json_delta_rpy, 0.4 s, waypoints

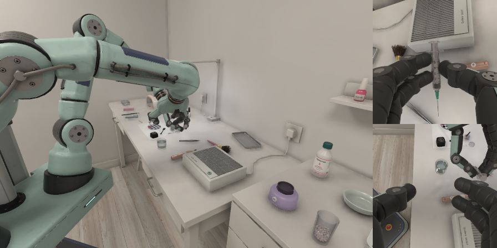R 388 380 991, -45 55 -71, 77 64 1, 55, tips 0 -40 176, 15 38 179, -15 38 179. L 408 544 899, 67 -24 -70, -60 -74 -31, 7, tips 0 16 176, 15 -13 178, -15 -13 178. Camera 673 -307 1273, -26 89 -38, 96 28 0

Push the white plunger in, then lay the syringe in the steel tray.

{"right": {"position": {"x": 0.2, "y": -22.7, "z": 12.0}, "rotation": {"roll": 0.0, "pitch": 0.0, "yaw": 0.1}, "grip": 0.34, "thumb": {"thumb_x": 0.0, "thumb_y": 1.1, "thumb_z": 0.2}, "index": {"index_x": 0.0, "index_y": -1.5, "index_z": -0.7}, "middle": {"middle_x": 0.0, "middle_y": -1.5, "middle_z": -0.7}}, "left": {"position": {"x": 106.7, "y": 62.4, "z": -10.0}, "rotation": {"roll": 11.1, "pitch": 5.1, "yaw": -0.8}, "grip": 0.00, "thumb": {"thumb_x": 0.0, "thumb_y": -23.3, "thumb_z": -11.3}, "index": {"index_x": 0.0, "index_y": 18.8, "index_z": -8.4}, "middle": {"middle_x": 0.0, "middle_y": 18.6, "middle_z": -8.2}}}
